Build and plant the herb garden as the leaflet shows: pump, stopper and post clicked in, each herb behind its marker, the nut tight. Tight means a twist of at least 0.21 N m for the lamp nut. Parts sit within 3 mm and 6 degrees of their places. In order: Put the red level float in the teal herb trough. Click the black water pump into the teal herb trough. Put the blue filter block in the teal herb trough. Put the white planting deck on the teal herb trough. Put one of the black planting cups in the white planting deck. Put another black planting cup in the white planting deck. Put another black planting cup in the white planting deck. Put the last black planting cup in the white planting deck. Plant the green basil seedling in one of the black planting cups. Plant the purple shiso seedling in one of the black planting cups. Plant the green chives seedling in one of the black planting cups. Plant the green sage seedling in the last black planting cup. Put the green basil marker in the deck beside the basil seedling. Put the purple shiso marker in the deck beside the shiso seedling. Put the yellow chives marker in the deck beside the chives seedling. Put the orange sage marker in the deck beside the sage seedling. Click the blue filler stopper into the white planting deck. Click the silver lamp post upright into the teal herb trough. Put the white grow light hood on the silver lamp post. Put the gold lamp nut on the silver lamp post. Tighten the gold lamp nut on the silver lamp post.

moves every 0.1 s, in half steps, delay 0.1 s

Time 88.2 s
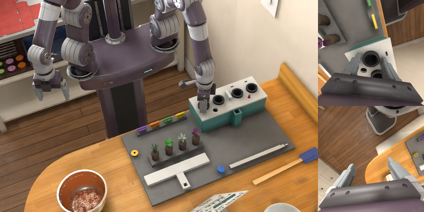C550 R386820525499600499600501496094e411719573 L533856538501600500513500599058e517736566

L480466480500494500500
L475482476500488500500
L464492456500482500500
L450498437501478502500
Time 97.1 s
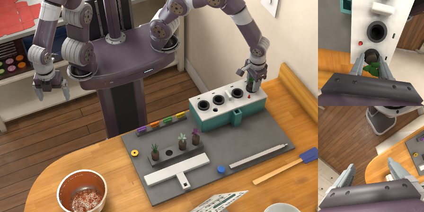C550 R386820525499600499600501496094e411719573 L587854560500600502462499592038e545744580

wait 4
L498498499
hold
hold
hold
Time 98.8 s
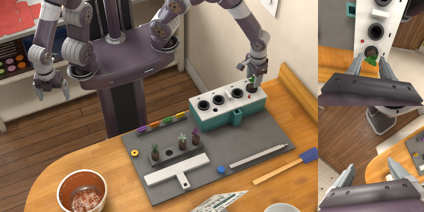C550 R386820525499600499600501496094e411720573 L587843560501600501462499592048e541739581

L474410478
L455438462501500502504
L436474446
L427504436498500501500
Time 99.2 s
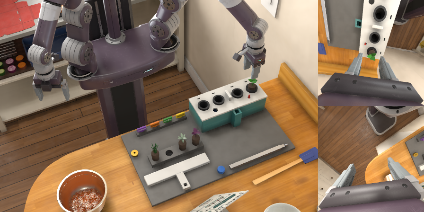C550 R386820525499600499600501496094e411720573 L580827554501600501462499592052e531731583

L422524432
L420534432
L420534432
L418536433
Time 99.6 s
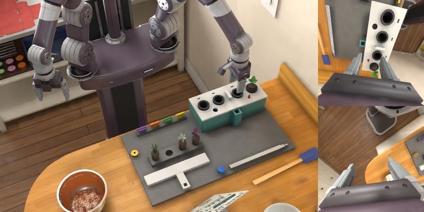C550 R386820525499600499600501496094e411720573 L563832539501600501462499592052e524730577

L420536432
L420536432
L420536432
L420536432
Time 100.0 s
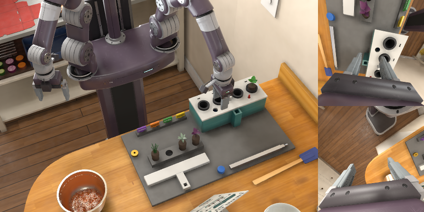C550 R386820525499600499600501496094e411720573 L546839525501600501462499592052e519733568

L420536432
L423536435496500501500
L428536440
L442536453
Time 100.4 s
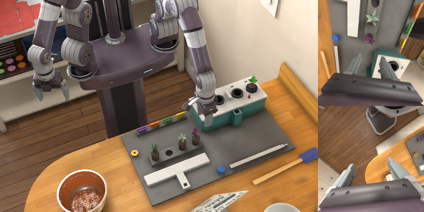C550 R386820525499600499600501496094e411720573 L530847511501600501461500592052e514738557

L463532470
L480522487
L493510496
L498502501
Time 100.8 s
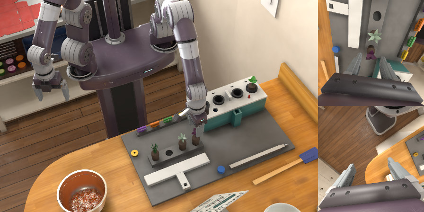C550 R386820524499600499600501496094e411720573 L523853505501600500461500592052e510743550

hold
hold
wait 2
L501500504
hold
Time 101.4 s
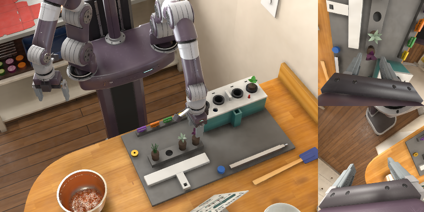C550 R386820525499600499600501496094e411720573 L523853505501600500461500592052e510744550

hold
hold
L502528499
L502558499500498500500
L502566501
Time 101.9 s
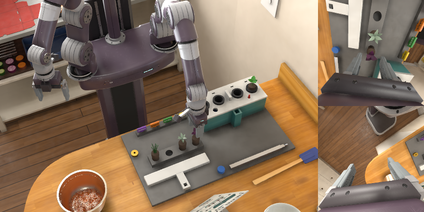C550 R385820525499600499600501496094e411719573 L523856505501600500461500592052e511745549

L501556504
L501534502
L499516502500500500500
hold
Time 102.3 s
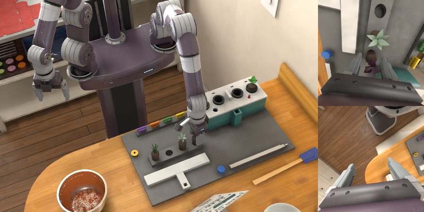C550 R386820524499600499600501496094e411720573 L523868505500600500461500592052e512753544

hold
L501498502500500500497
hold
L501498502500500500497
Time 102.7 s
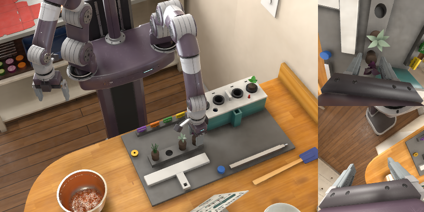C550 R386820525499600499600501496094e411720573 L523868505500600501461500592049e512753543

hold
L499498502498500501497
hold
L501500502500500500497
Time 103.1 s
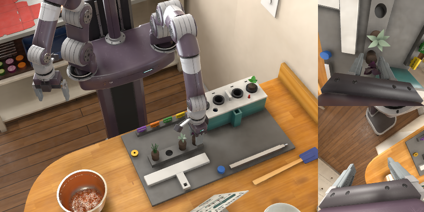C550 R386820525499600499600501496094e411720573 L523868505500600500461500592043e512753543

hold
L501498502500500500497
hold
L499498502500500500497
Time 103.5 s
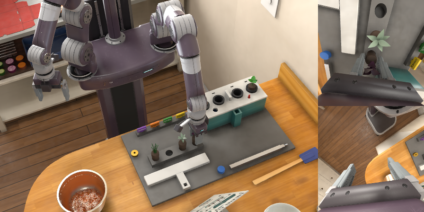C550 R386820525499600499600501496094e411720573 L523868505500600500461500592037e512753543

hold
L501498502500500500497
hold
L501494502500500500497
L499470502
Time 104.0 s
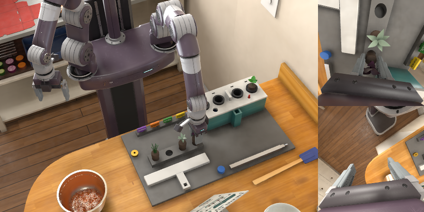C550 R386820525499600499600501496094e411720573 L523868505500600500461500592034e513753543

L501440504
L509414512
L519400524
L536408542
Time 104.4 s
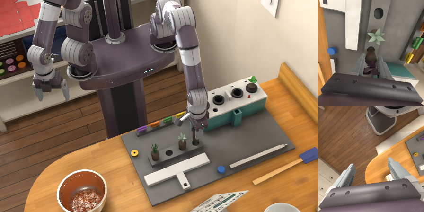C550 R386820524499600499600501497094e411720573 L524857506500600500461500592034e511746549

L552424557
L565442568
L572458576
L575470582
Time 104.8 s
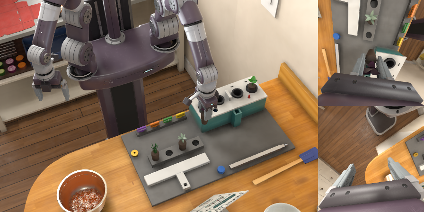C550 R386820525499600499600501496094e411719573 L534840516500600500461500592034e514735563

L575476582
L577482581
L578488583
L575492582
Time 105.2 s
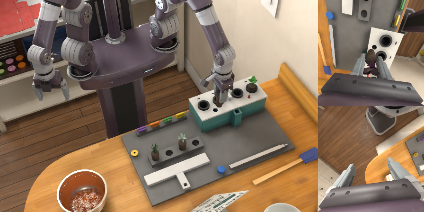C550 R386820525499600499600501496094e411719573 L551835533500600500461500592034e519730574

L572496578
L564504570
L553512559
L532524537
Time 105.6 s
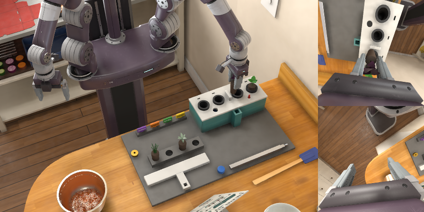C550 R386820525499600499600501496094e411719573 L566835549500600500461500592034e525730581

L514530515
L503520503
hold
hold
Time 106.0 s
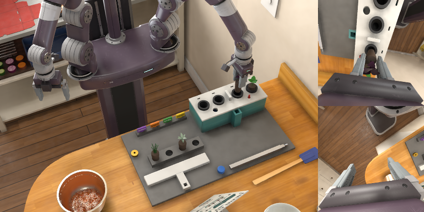C550 R386820525499600499600501496094e411720573 L571840554500600500461500592034e530733581

hold
hold
hold
L498520501498502499500
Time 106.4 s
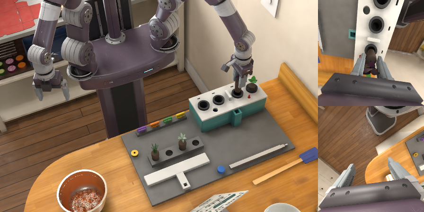C550 R386820525499600499600501496094e411720573 L571840554500600500461500592034e530733581

L499542502497502497500
L499554502
L498556501
L500542500
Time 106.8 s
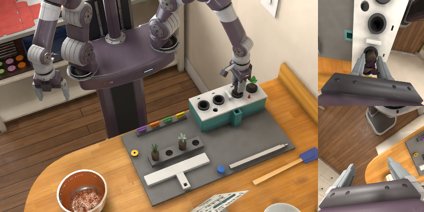C550 R386820525499600499600501496094e411720573 L570849554501600499461501592034e533736579

L498522501
L498506501
hold
hold
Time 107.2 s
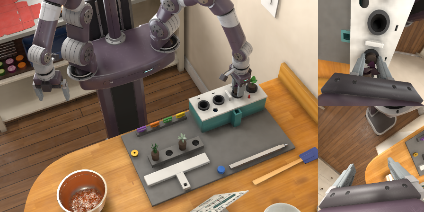C550 R386820525499600499600501496094e411719573 L570854554502600499461501592034e536739577

hold
L498500501498500501512
hold
hold
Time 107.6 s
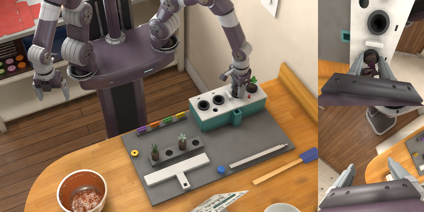C550 R386820525499600499600501496094e411719573 L570854554502600498461502592046e536739577

hold
L501492502
L501466502
L498438501
L496410499
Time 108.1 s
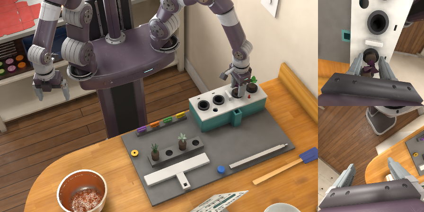C550 R386820525499600499600501496094e411720573 L571851554501600498461502592046e535738578

L491396496502500499506
L480404487
L469424477
L453462465
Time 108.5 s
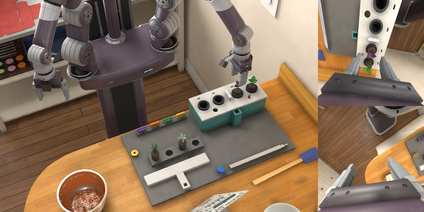C550 R386820525499600499600501496094e411719573 L569832553502600499461502592052e524728584

L436496453
L423514442
L415520436
L410522433
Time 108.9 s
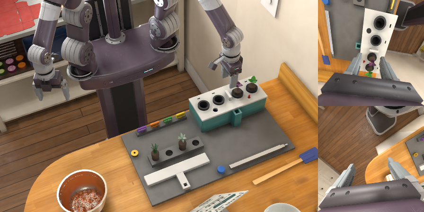C550 R386820525499600499600501496094e411720573 L556828543502600499461502592052e517726582

L407522431499500502500
L408522433
L410522433
L410522433
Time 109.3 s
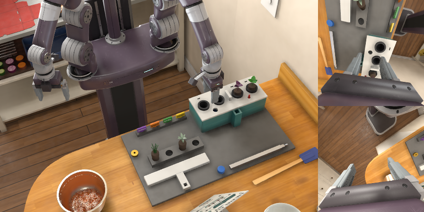C550 R386820525499600499600501496094e411720573 L536833529502600500461501592052e511728574

L408524433
L408522433
L410522433
L410522433
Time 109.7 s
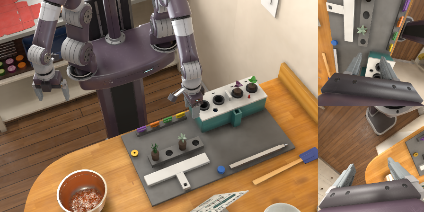C550 R386820525499600499600501496094e411720573 L517838514502600500461501592052e505732564

L410524433499500502500
L410522435
L410522435
L413526438
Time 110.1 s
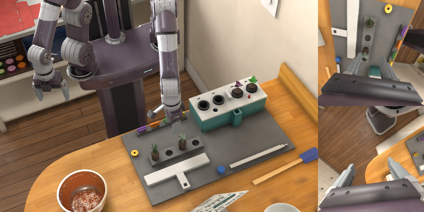C550 R385820525499600499600501496094e411720573 L498843500502600500461500592052e496739552

L423532444499500502500
L449538462
L475542482
L490528494
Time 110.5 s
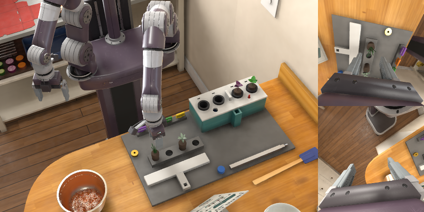C550 R385820524499600499600501496094e411720573 L482850489502600501461500592052e488749543

L498510501
hold
hold
L503528503
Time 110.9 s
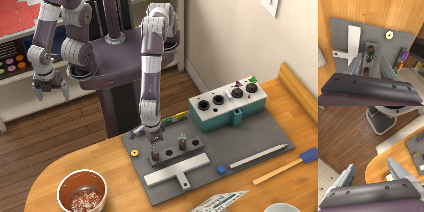C550 R385820525499600499600501496094e411720573 L481854488501600500461500592052e488751541

L503558503
L503566503501500502500
L502554501
L502534501
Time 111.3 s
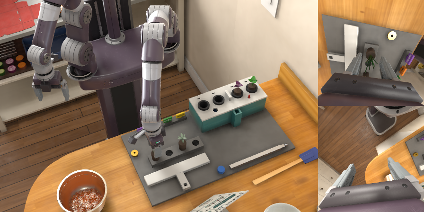C550 R385820525499600499600501496094e411720573 L481863488500600501461500592052e488757538

L501516504
hold
hold
L501498502
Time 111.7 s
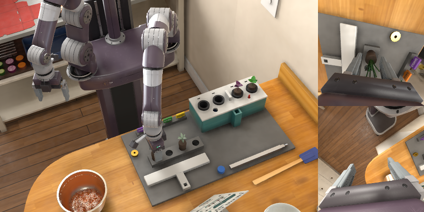C550 R385820524499600499600501496094e411720573 L481868488500600500461500592052e488760536

L501498502498500501497
hold
L501498502500500500500
L501498502500500500497
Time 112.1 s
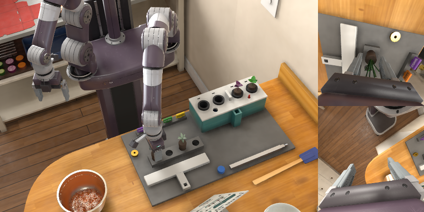C550 R385820524499600499600501496094e411720573 L481868488500600500461500592049e488760536

hold
L501498504500500500497
hold
L501498502500500500497
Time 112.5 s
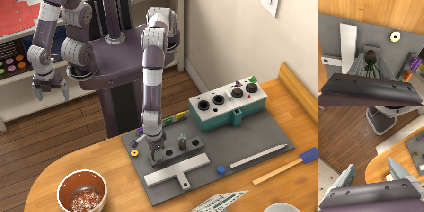C550 R385820524499600499600501496094e411720573 L481868488500600500461500592043e488760536

hold
L501500502500500500497
hold
L501498502500500500497
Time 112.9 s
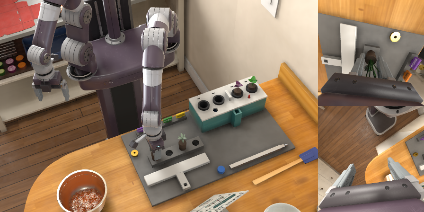C550 R385820524499600499600501496094e411720573 L481869488500600500461500592037e487760536

hold
L501498504500500500497
hold
L502498501500500500497
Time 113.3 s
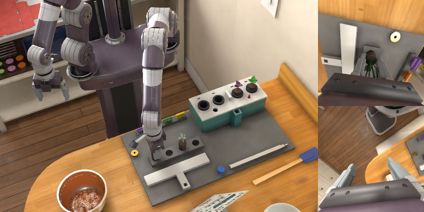C550 R385820524499600499600501496094e411720573 L481868488500600500461500592031e487760536

hold
L501498504500500500497
L501494504
L501472504
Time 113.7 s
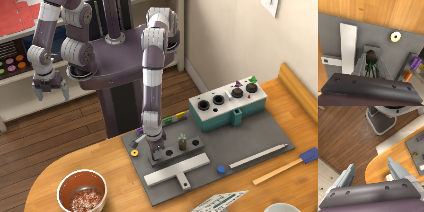C550 R385820524499600499600501496094e411720573 L481868488500600500461500592030e488760536

L504448507
L517438525
L532440543
L546452564
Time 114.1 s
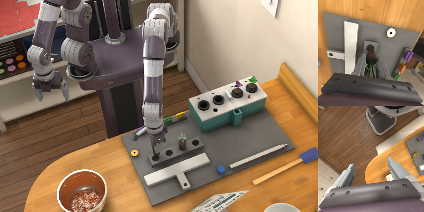C550 R385820524499600499600501496094e411719573 L484858491500600500461500592030e489753540

L558464578
Re500502500 L563472583e534444549
L567472582
L568472579
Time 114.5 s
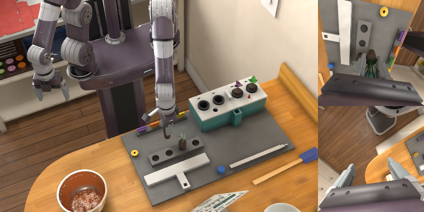C550 R385820525499600499600501496094e411720573 L496850507500600499461501592030e495741551

L572472576
L575472573
L577472571
L579472566
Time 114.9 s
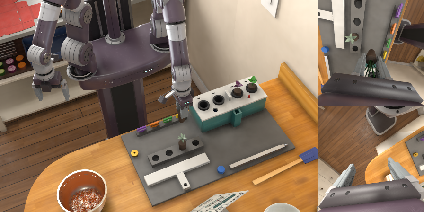C550 R385820525499600499600501496094e411720573 L512844522500600499461501592030e502732563

L581472564
L584470559
L587470554
L588472551
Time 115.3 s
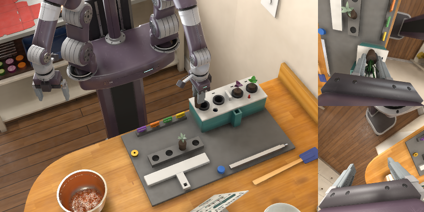C550 R386820525499600499600501496094e411720573 L529838535500600499461501592030e509728574

L589476549
L577488540
L560506532
L536524517
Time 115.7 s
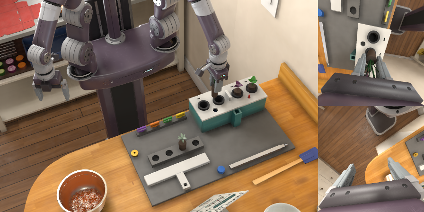C550 R386820525499600499600501496094e411720573 L546835544499600499461500592030e515726580

L516534506
L504524501
hold
hold
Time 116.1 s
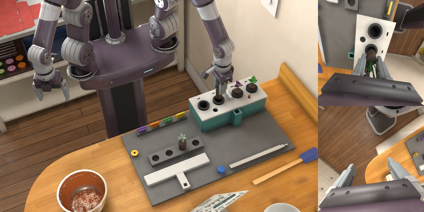C550 R386820525499600499600501496094e411720573 L550840545500600500461500592030e519729578

L499498502
L499500502
L498508501495500497500
L498518501493500496500
